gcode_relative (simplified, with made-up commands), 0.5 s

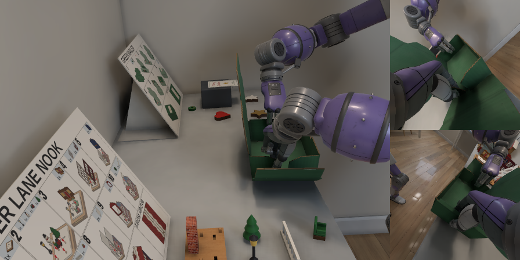R 488 -138 820, 0 -12 -99, 5 99 -12, 4, tips 16 41 124, 23 61 125, 6 60 123, -10 44 55. L 543 88 823, 21 -8 -97, 5 100 -7, 0, tips 13 -40 124, 19 -51 125, 9 -54 124, -10 -41 59. Base. Camera 707 864 1273, 2 -92 -40, -100 1 -7

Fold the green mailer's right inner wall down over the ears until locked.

T1 G91 G1 X0.0 Y0.0 Z0.0 A0.0 B0.0 C0.0 S0.0
T1 M100 (index) 0.7 1.0 -0.4
T2 G91 G1 X-0.1 Y-3.2 Z-0.3
T2 M100 (index) 0.3 -1.0 0.8
T2 M100 (ring) 0.0 -0.8 -1.5
